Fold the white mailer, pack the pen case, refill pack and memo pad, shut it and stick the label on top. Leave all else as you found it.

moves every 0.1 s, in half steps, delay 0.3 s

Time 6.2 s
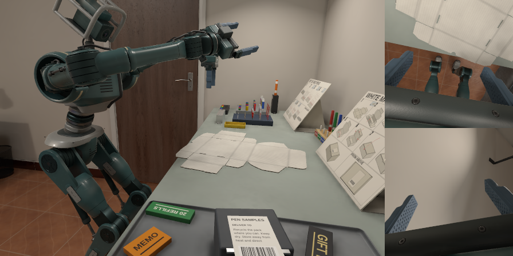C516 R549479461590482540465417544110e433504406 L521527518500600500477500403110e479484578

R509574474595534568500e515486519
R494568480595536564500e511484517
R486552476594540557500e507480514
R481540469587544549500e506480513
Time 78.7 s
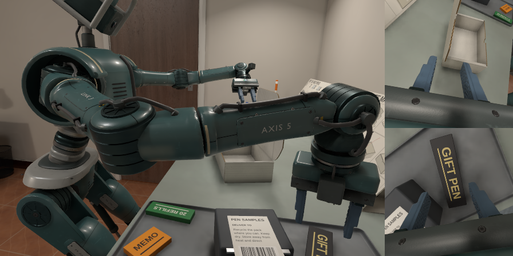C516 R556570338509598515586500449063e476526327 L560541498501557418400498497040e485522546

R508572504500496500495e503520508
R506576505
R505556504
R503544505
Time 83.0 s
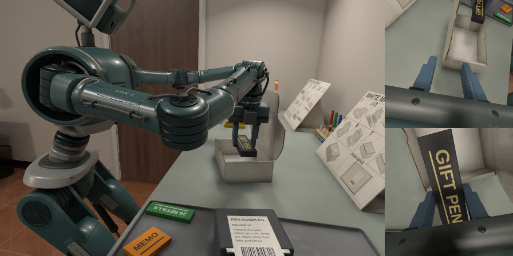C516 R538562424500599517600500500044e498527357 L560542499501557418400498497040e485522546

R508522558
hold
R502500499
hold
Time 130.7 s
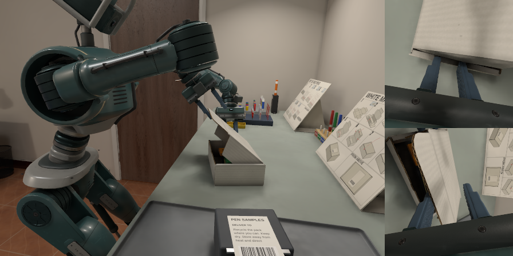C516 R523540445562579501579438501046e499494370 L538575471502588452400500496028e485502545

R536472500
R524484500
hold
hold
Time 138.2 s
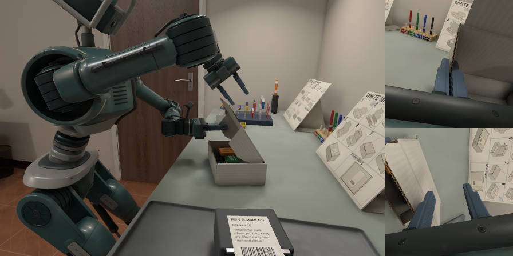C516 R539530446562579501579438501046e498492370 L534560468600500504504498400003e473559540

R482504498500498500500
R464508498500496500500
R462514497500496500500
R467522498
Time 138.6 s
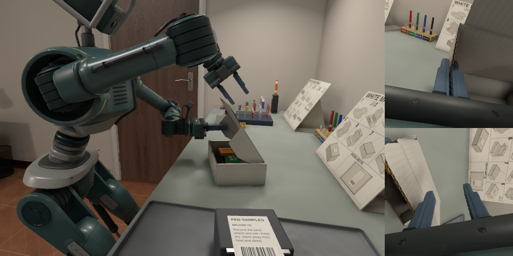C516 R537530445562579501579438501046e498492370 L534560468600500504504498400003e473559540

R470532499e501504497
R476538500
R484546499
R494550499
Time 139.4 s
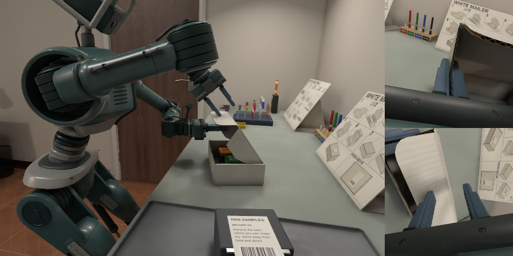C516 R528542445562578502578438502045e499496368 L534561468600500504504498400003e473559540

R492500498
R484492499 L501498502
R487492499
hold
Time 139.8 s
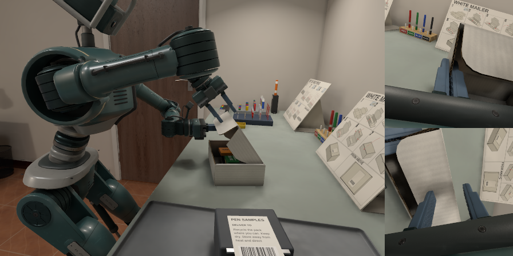C516 R529545445562578502578438503045e500497368 L534560468600500504504498400003e473559540

hold
hold
L501500497500500500510
L501500494500500500520
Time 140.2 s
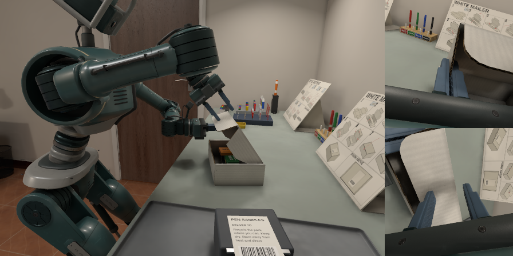C516 R527544445562578502578438503045e499497368 L534560468600500504504498400003e473559540

R500502500 L500500493
L493500493
L452502494
L413502501e479520502
L415500529e470506528
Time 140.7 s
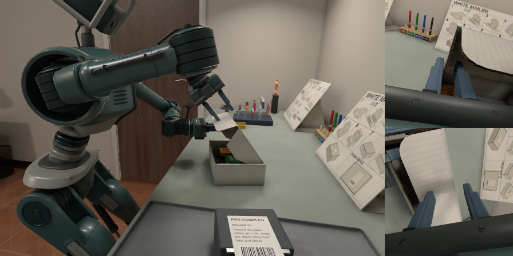C516 R527544445562579502579438503046e499497368 L534560467600500504504498400023e474560539

L445500554501502502500
L488502557506508505500
L518502544510518510500
L535500530515526514500
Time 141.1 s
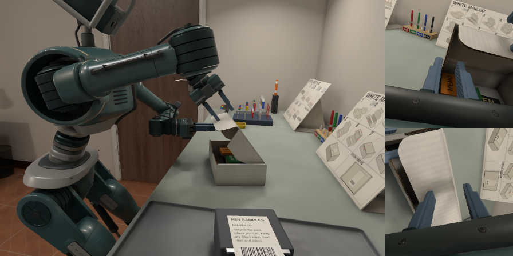C516 R527544445562579502579438503046e499497368 L519560470600500503503498400023e467561545

L540500519517530518500
L538500513517530518500
L534502511517530518500
L525504505520530518500
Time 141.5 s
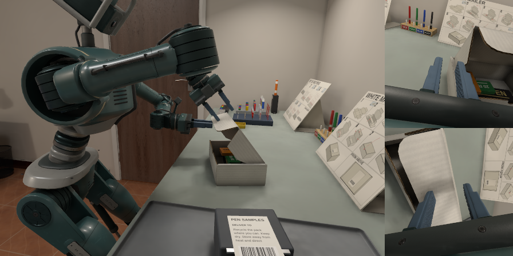C516 R527544445562579502579438503046e499497368 L522560478599509489489507401023e461547560

L516506499520530518500
L511508498517532518500e485446520
L511508498517532518500
L509508496518530519500
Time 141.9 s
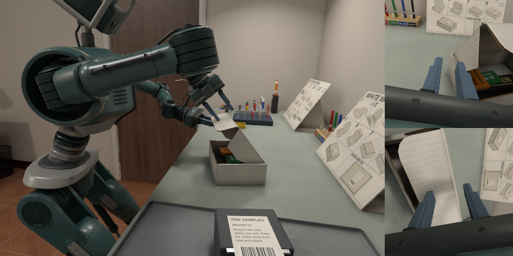C516 R527544445562579502579438503046e499497368 L529561480592525470466517407023e456534568

L511508495518530519500
L512508497518530519500
L511508498517530518500
L509508496517532518500
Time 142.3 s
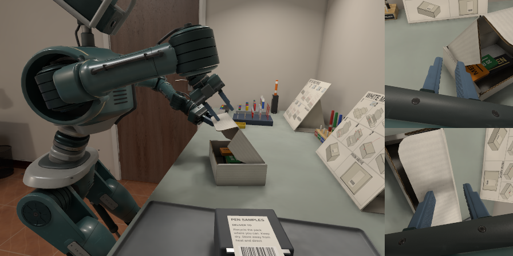C516 R527544445562579502579438503046e499496369 L531562479579541455444521420023e455524570

L509508496518530519500
L512506497519528516500
L513506498517526515500e530448477
L511506498516528516500e529474478
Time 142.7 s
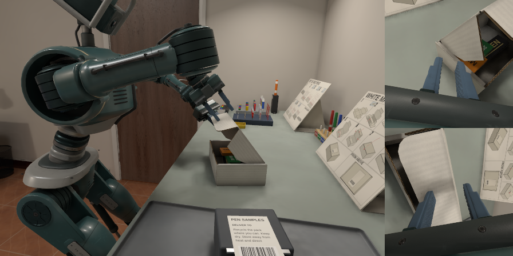C516 R527544445562579502579438503046e499496369 L534564479561557445424522438023e460511568

L508510494518530519503e533492477
L508512490518530519500e542498469
L507514485518532519500
L508516483517532518500
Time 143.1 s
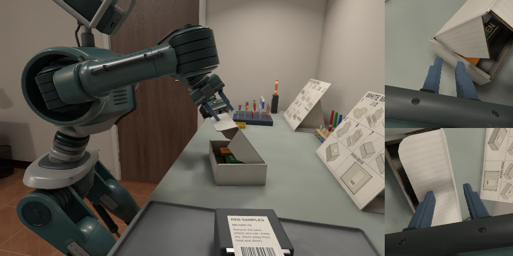C516 R527544445562579502579438503046e499496369 L536565478542570443411518457023e467504563

L506516481517532518503
L505518482519530516500
L506516484519530516500
L507510488513520513500
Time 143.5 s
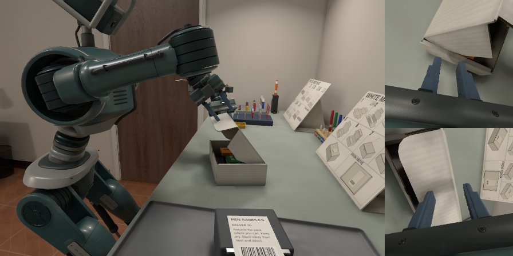C516 R527544445562579502579438503046e499497368 L538568475519582446402509481028e477505555

L504506495505508507500
L500502500
hold
hold
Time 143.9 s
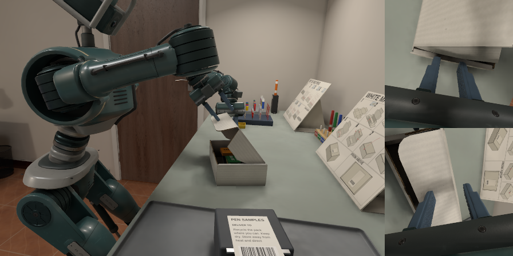C516 R527544445562579502579438503046e499497369 L539571472500588453400500499029e484506546

L499496506495492493500
L496488512488480486500
L494484516484472484500
L492484517483470482497e452490547
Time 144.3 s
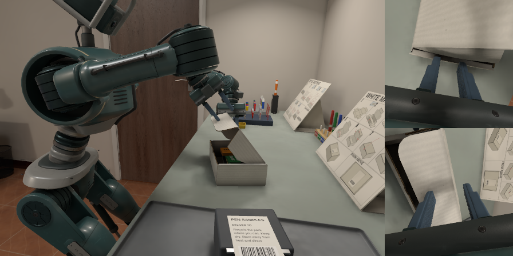C516 R527544445562579502579438503046e499497368 L539571472501588453400500499029e483506548

L494486516483470482500
L491484516483470482500
L492488513481472484500
L491492508481472484500
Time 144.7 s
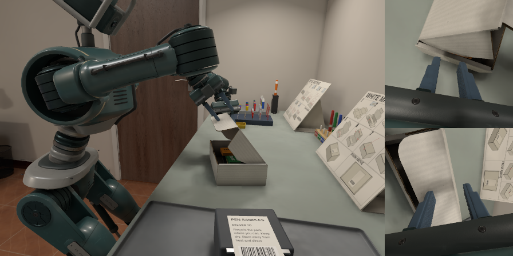C516 R527544445562579502579438503046e499496368 L538568476522581445403511478026e473504558

L492494506483472482500
L488496501484472484497e471522522
L488498501483472485500e468554527
L491498504481472484500
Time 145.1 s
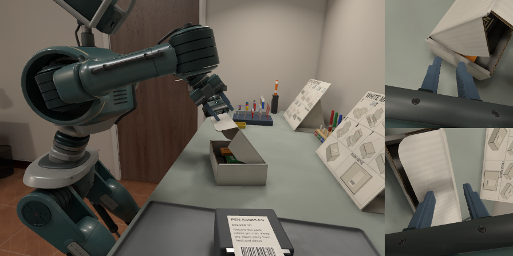C516 R527544445562579502579438503046e499496369 L536565478544569443412519456026e465504564

L493496505483470482500
L492494503483470482500
L492494503482470481497
L493496505482470481500
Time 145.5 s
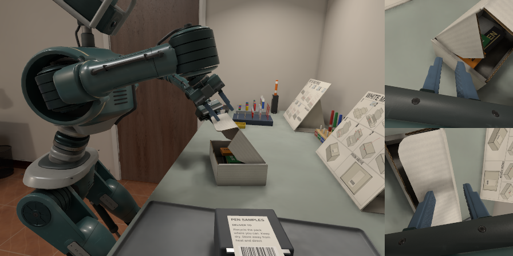C516 R527544445562579502579438503046e499497368 L533565479563556446426522437023e458517569

L492496503483470482500
L492496503483472482500
L492496503482470481497
L491496504480470482500
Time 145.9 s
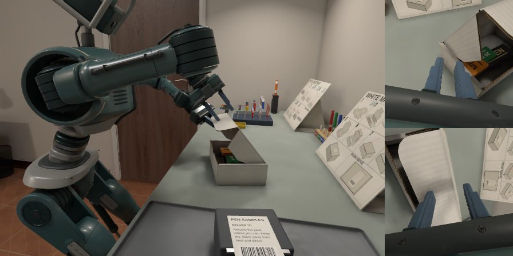C516 R527544445562579502579438503046e499497368 L531564479581540456445522419020e455529569

L487496499480470482497e517548476
L481498494483470482500
L472500488483470482496
L467502484483470482500
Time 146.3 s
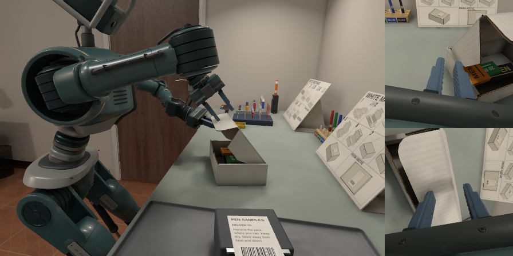C516 R527544445562579502579438503046e499497368 L529563480593523471467516407014e457539566

L465502480483472482500
L467502477484472484500
L472504456489478491491e530570416
L486506423494488502500e542560399
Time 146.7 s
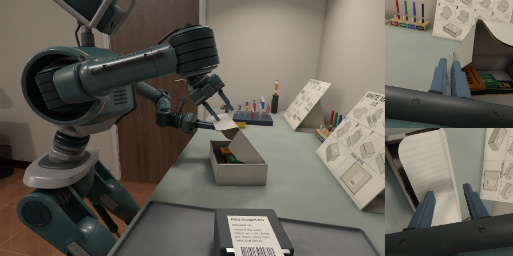C516 R527544445562579502579438503046e499497368 L523563477599508489489507401009e461554555

L498510412499496516500e543546400
L506516423500500529500e534530416
L511522439502502538500e526518431
L515526448500502539500e521510442
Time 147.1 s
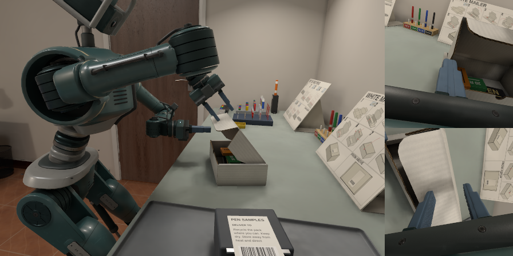C516 R527544445562579502579438503046e499496369 L518564465600504502502499400000e469567536

L522530454500500539500
L532536461500500539500
L538540471499502534500
L540538485499502527500
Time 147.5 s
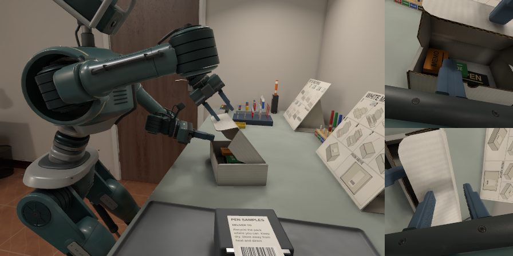C516 R527544445562579502579438503046e499497369 L521569452595531502502500400000e474570522

L542534491499500520500
L543532495499500516500e511492495
L533524499498500511500
L517512500499500506500
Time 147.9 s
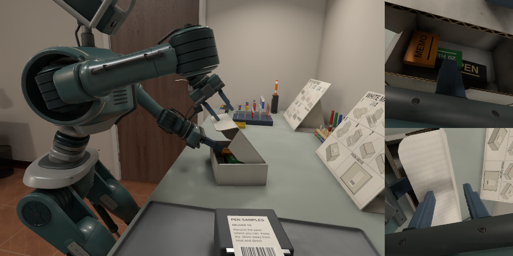C516 R527544445562579502579438503046e499497369 L529577447585552502502500400000e476570517

hold
hold
hold
L500504500
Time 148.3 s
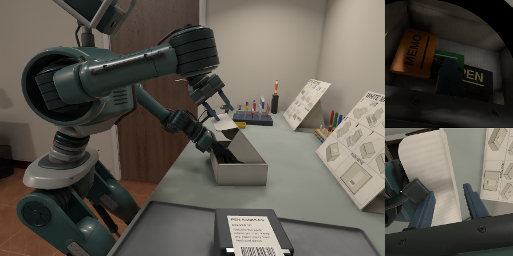C516 R527544445562579502579438503046e499497368 L535581446582557502502500400000e477569516

L500506500
L500508500
L500508500
hold
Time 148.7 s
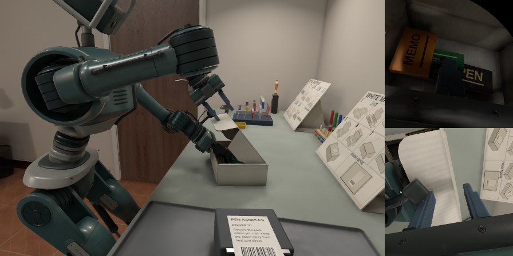C516 R527544445562579502579438503046e499497368 L535582446582557501502500400000e477570517

hold
L501504502
hold
L501502494
L501502487
L500502486
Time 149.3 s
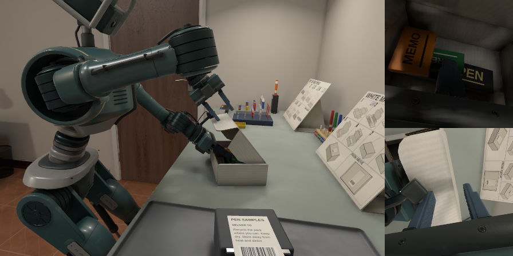C516 R527544445562579502579438503046e499497368 L535582446582557501502500400000e476570517

L500502486
L501502484
L501502484
L500502486
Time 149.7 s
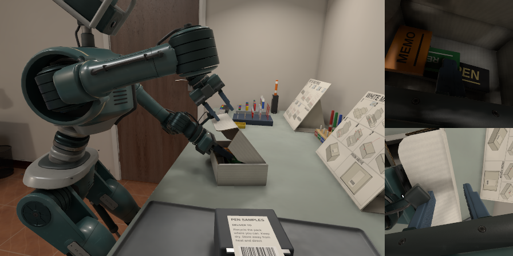C516 R527544445562579502579438503046e499497368 L535582443582557501502500400000e477570514

L500502486
hold
hold
L498496501
